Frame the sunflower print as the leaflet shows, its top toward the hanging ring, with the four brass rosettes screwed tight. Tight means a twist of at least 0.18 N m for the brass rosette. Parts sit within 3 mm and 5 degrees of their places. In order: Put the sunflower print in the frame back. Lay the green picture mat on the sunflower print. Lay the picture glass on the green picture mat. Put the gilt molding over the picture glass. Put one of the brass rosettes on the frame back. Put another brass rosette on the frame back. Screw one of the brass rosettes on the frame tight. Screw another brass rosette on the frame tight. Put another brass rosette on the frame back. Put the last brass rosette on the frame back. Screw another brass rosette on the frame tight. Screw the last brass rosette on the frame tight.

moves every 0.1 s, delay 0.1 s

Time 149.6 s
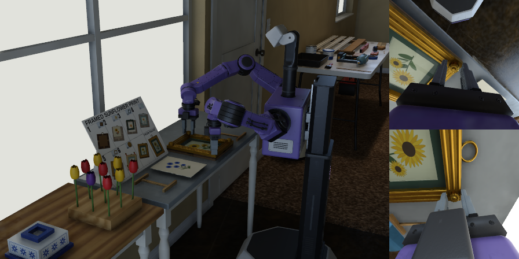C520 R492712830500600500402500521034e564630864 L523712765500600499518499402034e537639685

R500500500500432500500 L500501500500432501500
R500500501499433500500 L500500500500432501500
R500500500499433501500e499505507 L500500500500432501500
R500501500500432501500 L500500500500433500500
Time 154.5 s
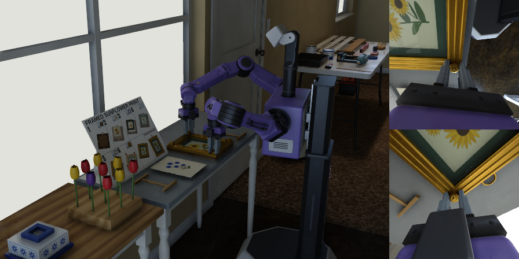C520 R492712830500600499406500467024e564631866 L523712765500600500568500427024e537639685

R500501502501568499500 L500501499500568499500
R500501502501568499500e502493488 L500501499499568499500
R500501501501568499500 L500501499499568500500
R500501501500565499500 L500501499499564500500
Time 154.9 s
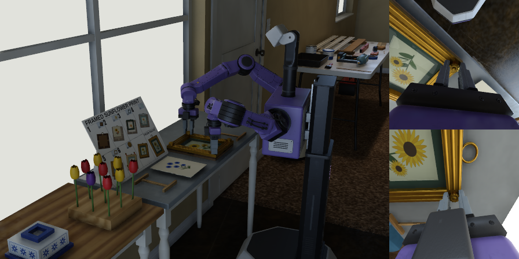C520 R492712830500600499408500540024e564629864 L523712765500600500499500400024e537638685

R500501501500550499500 L500501499499549500500
R500501501500527500510 L500501499499527500510
R500501501500490500500 L500501500500491500500
R501500501500459500500 L500501500500459500500
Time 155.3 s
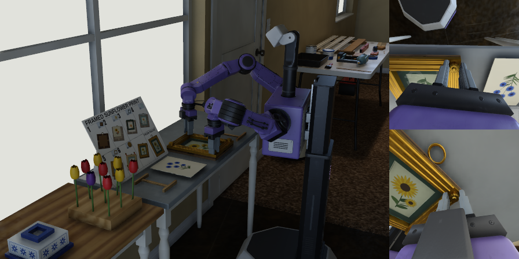C520 R492712830500600500451500587034e565628861 L523712765500600500439500421034e538637685

R501500500500439500500 L500500500500439500500
R500500500500433500500e498506508 L500500500499433500500e497505499
R500501500500432500500 L499500500500432501500
R500500500500432500500 L500500500500432501500
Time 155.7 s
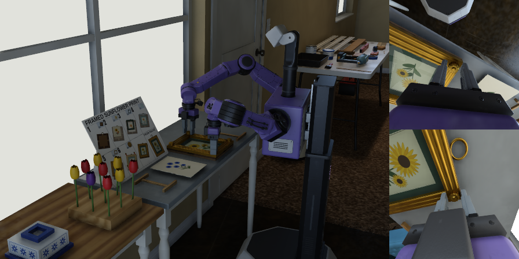C520 R492712830500600499409500542034e564630864 L523712765500600499497499400034e537638685

R500501500500432500500 L500501500500432500500
R500500500500432501500 L500500501500432500500
R500500500500433501500 L500500500500432500500
R500500500500433500500e499504505 L500500500500432501500
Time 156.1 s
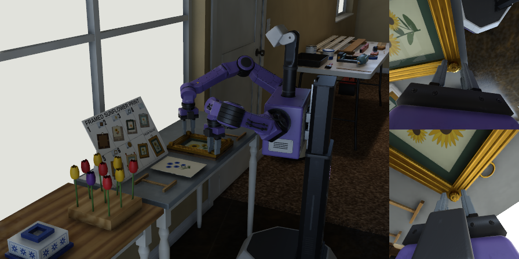C520 R492712830500600500409500458034e563632867 L523712765500600499574499433034e536640685

R500500500500432500500 L500501500500432501500
R500501500500432500500 L500501500500432501500
R500501500499432500500 L500500500500433500500
R500500500500433500500 L501500500500433500500
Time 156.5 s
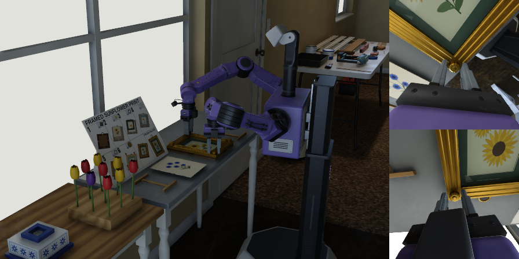C520 R492712830500600500483500401034e563635869 L523712765500600499597500523034e536641684

R500500500500433501500e500503504 L501500500500433501500
R501501500500432501500 L501501500500432501500
R500501500499432500500 L500501500500432501500
R500500500499432500500 L500500500500432500500
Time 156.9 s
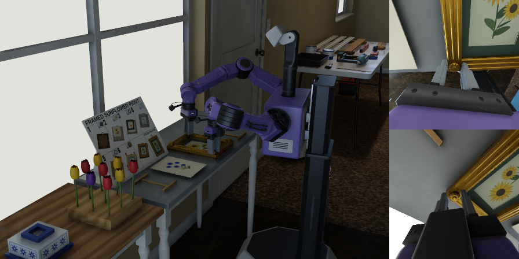C520 R492712830500600500555500417034e563636871 L523712765500600499556501583034e536642684

R500500500500432500500 L500500500500432500500
R500501500500432500500 L500501500500432500500
R500501500500433500500e500502501 L500501500500432501500
R500501501500433500500 L500501500500433501500
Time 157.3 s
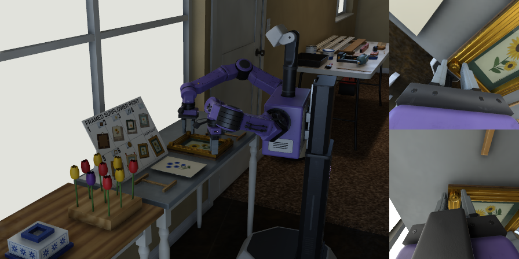C520 R492712830500600500599500488034e562637872 L523712765500600499473501596034e536643683

R500500501500433501500 L500500500500433500500
R500500500500432500500 L500500500500433500500
R500500500500432500500 L500500500500432500500
R500501499500435500500 L500501500500435500500
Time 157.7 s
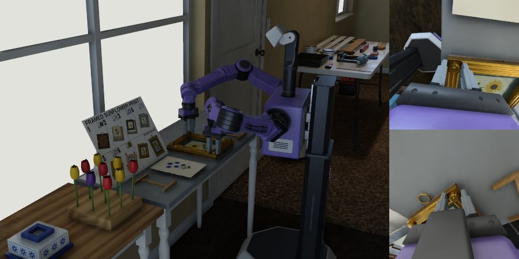C520 R492712830500600500566500575034e562639873 L523712765500600499405500532034e535645683

R500501500500451500500 L500501500500450500500
R501501500500473500479 L500501500500473500478
R500500500500508500500 L500500500500508500500
R500500500500538500500e501496497 L501501500500539500500
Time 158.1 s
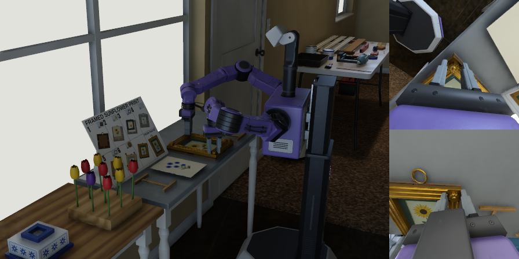C520 R492712830500600500519500598026e562639874 L523712765500600500402500479030e535645683

R500501500500558500500 L500501500500558500500
R500501500500563500500 L501501500500563500500
R500501500500564500500 L501501500500564500500
R500501500500564500500 L501501500500564500500
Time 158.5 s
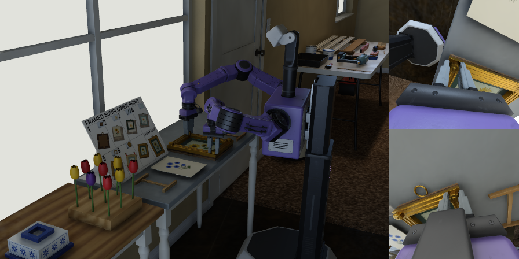C520 R492712830500600500577500564024e562638873 L523712765500600500411500545024e535644683

R500501500500564499500 L501501500500564500500
R500501500500563499500e500496496 L501501500499564499500
R500501500500563500500 L501501500499564499500
R500501500500564500500 L501501500500564499500
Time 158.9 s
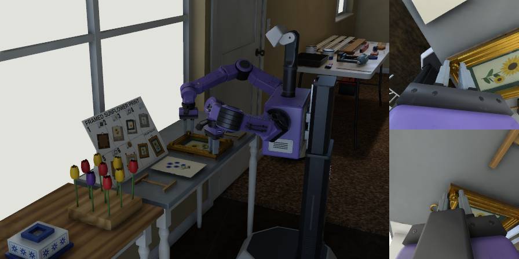C520 R492712830500600499600500499024e562638872 L523712765500600500462500592024e536643684

R499501500500564500500 L501501499500564499500
R499501500500564500500 L501501499500564499500e501501499
R499501500500563499500e501495494 L501501499500564500500
R499501500500564499500 L501501499500564500500
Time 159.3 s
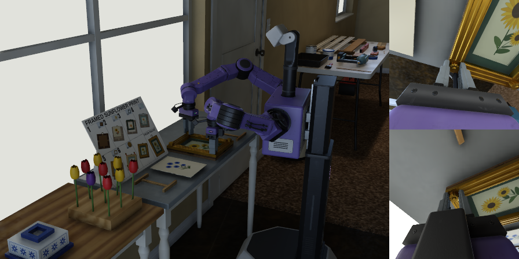C520 R492712830500600499568500427024e563636871 L523712765500600500541500591024e536642684

R499501500501564499500 L501501498500564499500
R499501501501564500500 L501501498499564499500
R499501501501563500500 L501501498499564499500
R499501501501564500500 L500501499499564500500
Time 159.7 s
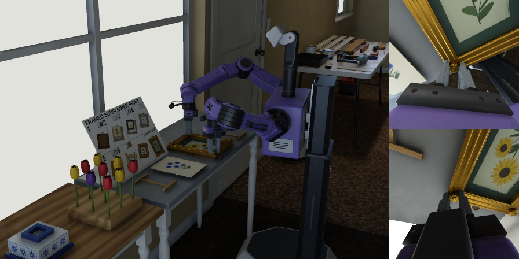C520 R492712830500600499484499401024e563634869 L523712765500600500597500524024e536641684

R500501501500564500500 L500501499499564500500
R500501501500565500500e501493492 L500501500500564500500
R500501500500564499500 L501501500500564499500
R500500500500561499500 L501501500500561499500
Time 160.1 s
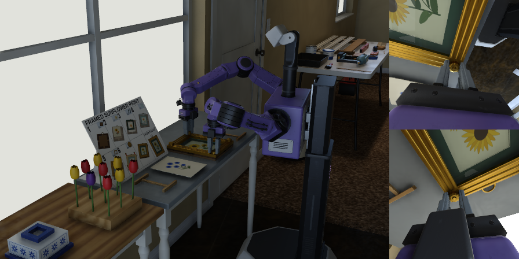C520 R492712830500600499418499443025e563632867 L523712765500600499585500447025e537640684

R500500500500542500500 L501501500500542500500
L501501500500521500500
hold
hold
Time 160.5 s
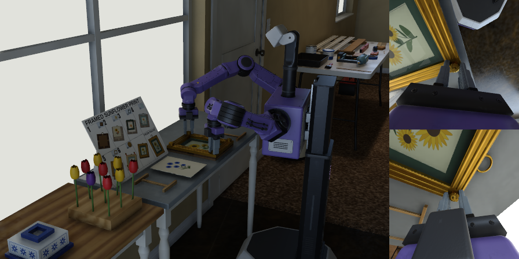C520 R492712830500600500401500486024e564631866 L523712765500600500552500414024e537639684

R500500500500501500500
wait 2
R500500500500523500500 L500501500500523499500
R500500500500546500500 L500501500499546499500
R500500500500562500500 L500500500500562500500
